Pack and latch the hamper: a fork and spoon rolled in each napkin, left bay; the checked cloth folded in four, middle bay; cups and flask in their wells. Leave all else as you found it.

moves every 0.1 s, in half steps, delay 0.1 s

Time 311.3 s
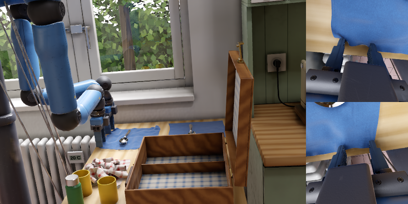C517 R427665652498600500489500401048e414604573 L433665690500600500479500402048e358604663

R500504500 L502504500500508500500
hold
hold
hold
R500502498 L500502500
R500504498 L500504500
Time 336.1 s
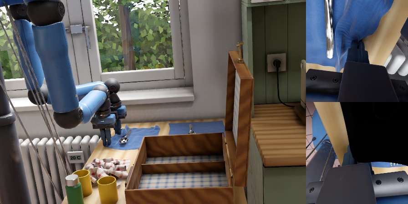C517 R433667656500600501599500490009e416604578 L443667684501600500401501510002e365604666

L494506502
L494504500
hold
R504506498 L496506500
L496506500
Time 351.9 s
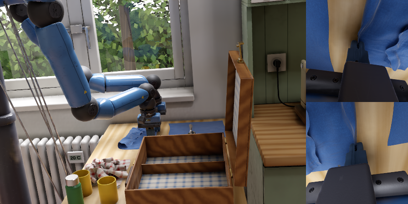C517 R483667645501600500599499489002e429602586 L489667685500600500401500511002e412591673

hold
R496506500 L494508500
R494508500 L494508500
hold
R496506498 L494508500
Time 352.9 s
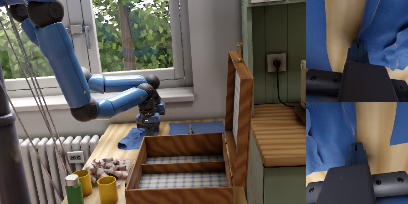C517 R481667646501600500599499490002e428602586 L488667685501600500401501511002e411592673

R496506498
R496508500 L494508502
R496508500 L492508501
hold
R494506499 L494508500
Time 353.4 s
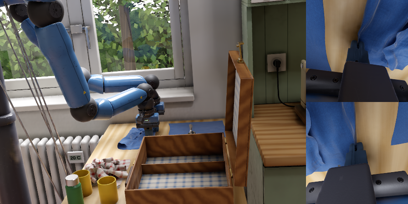C517 R481667646501600500599499490002e428602586 L487667685501600500401501511002e410592673

hold
R496508500 L494508500
hold
hold
R498506500
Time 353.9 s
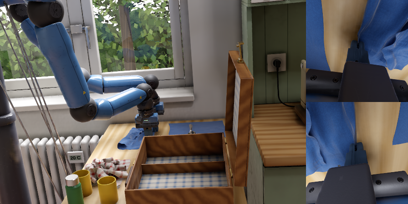C517 R480667646501600500599499490002e428602586 L487667685501600500401501511002e409593673

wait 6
L496506500
hold
hold
L496506500
hold
hold
hold
hold
R496500500500500502500 L494500500
R494492500 L492492501
R492482501 L490480501
R488474501 L488472499
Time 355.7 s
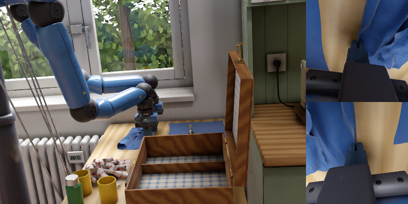C517 R479665646500600500599500490002e428602585 L486665685500600500401500511002e408594673

R484472499 L484470499
R482474500 L482472500
R482476501500500498500 L480474502
R482478503 L478478502500500498500
R482478503500500496500 L478478502500500494500
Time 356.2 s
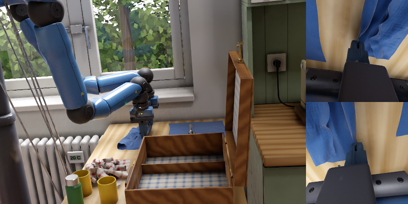C517 R475658646501600500599499490002e425603584 L481658685501600500401501511002e403596672

R480480504500500494500 L476480502500500494500
R482486501 L482486501500500496500
R488490501500500496500 L488492501500500498500
hold
L500500500
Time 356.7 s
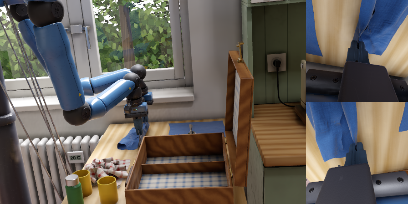C517 R471654647505600500599495490002e422603582 L476654686505600500401505511002e395599671

hold
R500500500
R498498500 L498498500
R492496501 L492496499498500498500
R484494501498500498500 L484492499498500496500
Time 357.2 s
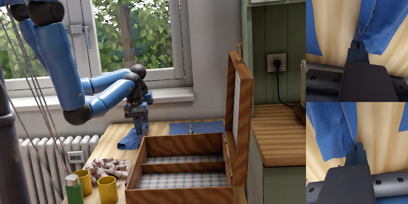C517 R471654647505600500599495489002e422603582 L476654686505600500401505511002e395599671

R476492502498500496500 L476490502500500496500
R470488504500500494500 L468490503500500496500
R466490505500500494500 L464490501500500494500
R466494503500500496500 L464494501500500494500
R466498503500500496500 L464498503500500494500
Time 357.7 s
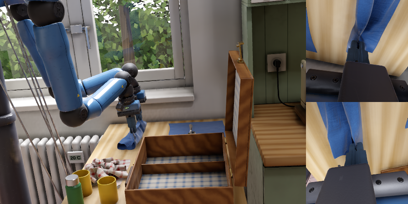C517 R463652648509600499599491490002e420604580 L468651686510600499401510511002e386602670

R466500503500500496500 L464502503500500494500
R468504503500500496500 L464506503500500494500
R470506502500500496500 L464508505500500494500
R470508504500500496500 L464508505500500494500
R470510504500500496500 L466510503500500494500
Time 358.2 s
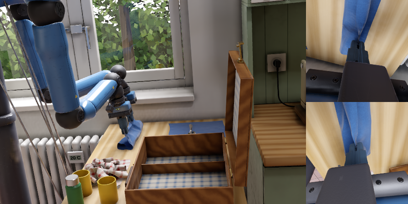C517 R455653649513599498599487490002e417604577 L459652687515599498402515511002e374604668

R470512502500500496500 L468514503500500494500
R470512502500500496500 L470516502499500492500
R472516502500500496500 L472520502499500492500
R476518502500500496500 L472522502499500492500
R482514501 L480518502
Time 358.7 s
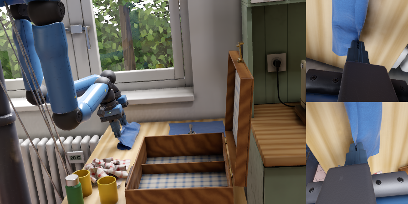C517 R447656649517598498598482490002e415604574 L450657688522598498403522510002e363604665

R488508501500500498500 L488512501500500496500
R494504500
R500502500
L500500500
R500500500
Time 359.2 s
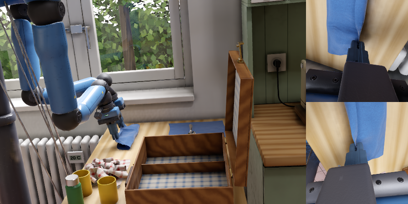C517 R445658650519598497598481490002e415604574 L448659688524597497404525510002e358604663

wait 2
R496502500 L496502500
R494506500 L492506501
R490508501 L486508501
R486510501502500502500 L484510501
R484512501 L484510501
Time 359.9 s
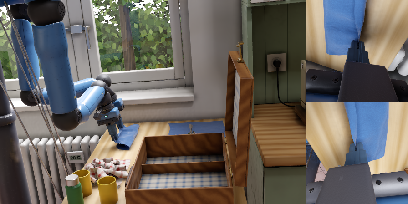C517 R443659650519598497598481490002e415604574 L446660688524597497404524510002e357604663

R486514501500500504500 L482512501500500502500
R486514501 L482512501500500504500
R486512501500500504500 L482512503500500504500
R490510501500500506500 L486510503500500504500
R494508500 L492506501500500504500
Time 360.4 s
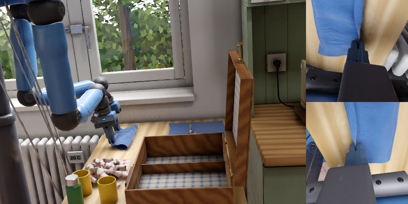C517 R439663650516599498598484489002e414604573 L441664689522597497403522510002e354604661

L496502498
R498500500
hold
hold
hold
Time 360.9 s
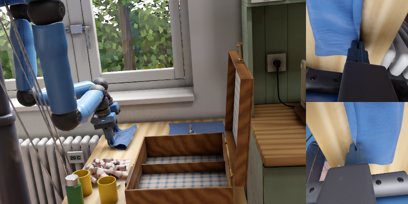C517 R438664650514599498598486489002e414604573 L440664689521598498403521510002e354604661

R500500500500500500510 L500500500500500500510
hold
hold
hold
hold
R496500498500500502500 L496500500500500504500
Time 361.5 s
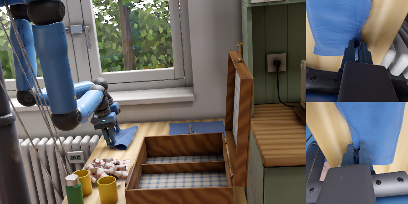C517 R438664651514599498598486489012e414604573 L440665689521598498403521510012e354604661

R490502499500498506500 L490502503501498508500
R482502501501498510500 L484500503503498512500
R478500502503500510500 L478498502503500514500
R478494504503500510500 L478494502501500514500
R480490504501500510500 L482490501501500514500
